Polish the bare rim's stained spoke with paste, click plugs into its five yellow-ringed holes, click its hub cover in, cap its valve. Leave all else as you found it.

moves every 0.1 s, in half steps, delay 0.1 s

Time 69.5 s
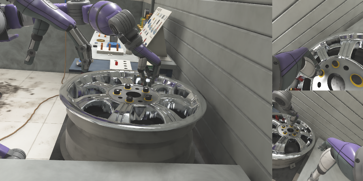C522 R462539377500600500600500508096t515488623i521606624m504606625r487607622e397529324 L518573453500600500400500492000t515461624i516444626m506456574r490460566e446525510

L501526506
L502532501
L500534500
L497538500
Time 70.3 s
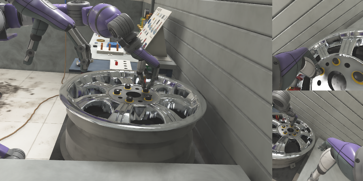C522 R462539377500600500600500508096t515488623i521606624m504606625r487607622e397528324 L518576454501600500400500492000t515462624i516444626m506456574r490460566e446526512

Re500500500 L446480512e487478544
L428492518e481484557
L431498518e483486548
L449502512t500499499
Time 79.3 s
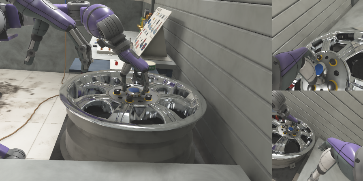C522 R462539377500600500600500508096t515488623i521606624m504606625r487607622e397528324 L507578445500600500403500523034t515487624i515420625m506455563r490458556e444526516

hold
Lt500491499i501509499
L500498500t501500500i501500500
Lt500501500i500499500
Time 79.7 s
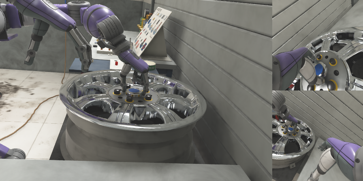C522 R462539377500600500600500508096t515488623i521606624m504606625r487607622e397528324 L507578445500600500403500523034t515487624i515420625m506455563r490458556e445526516

Lt500501500i500499500
L500496500t500502500i500498500
L500490500t500502500i500498500
L500480500t500503500i500497500
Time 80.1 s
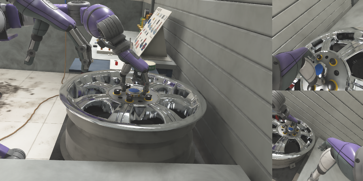C522 R462539377500600500600500508096t515488623i521606624m504606625r487607622e397528324 L507578445500600500403500523038t515489624i515417625m506455563r490458556e444526516

L500474500m500501505r500501504
L500480500m500500506r500501505
Lm500500506r500501505
Lm500500506r500501506
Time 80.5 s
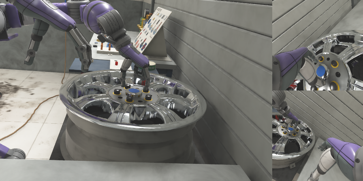C522 R462539377500600500600500508096t515488623i521606624m504606625r487607622e397528324 L507574445500600500403500523042t515492624i515415625m506456567r490459559e444524516

Lm500501505
Lt500497500i500503500m500501504
L500496500t500491500i500509500r500500501
L500494500t500488500i500512500r500500501
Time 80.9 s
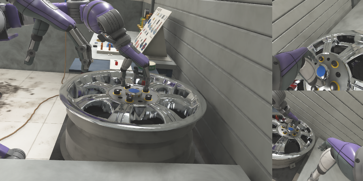C522 R462539377500600500600500508096t515488623i521606624m504606625r487607622e397528324 L507574445500600500403500523041t515492624i515415625m506457574r490460565e444524516

Lt500489500i500512500
L501498498t500491500i500512500
Lt500491500i500505500
L500500500t500498500i500504500
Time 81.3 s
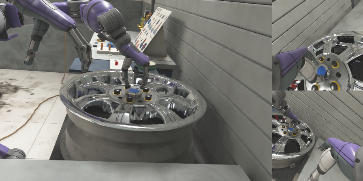C522 R462539377500600500600500508096t515488623i521606624m504606625r487607622e397528324 L507573445500600500403500523020t515479624i515430625m506457574r490460566e444524516

L500502500t500497500i500502500
Li500504499
L500502500t500492498i501509498m500500498r500500498
L500502500t500498500i500501500m500499500r499500500
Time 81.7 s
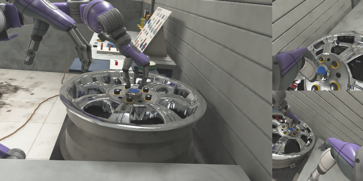C522 R462539377500600500600500508096t515488623i521606624m504606625r487607622e397528324 L507573445500600500403500523013t515474624i515434625m506457574r490460566e444524516

L500504500t500494499i500505499m500500499r500500499
Lt499502501i499496501m500500501r500500501
hold
Lt500503501
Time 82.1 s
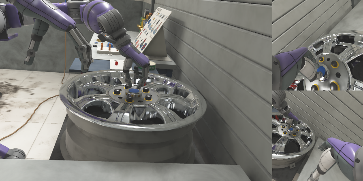C522 R462539377500600500600500508096t515488623i521606624m504606625r487607622e397528324 L507573445500600500403500523006t515469624i516439624m507457573r490460565e444524516

L500502500
L500504500t500501500i500499500
L500512500
L500522500
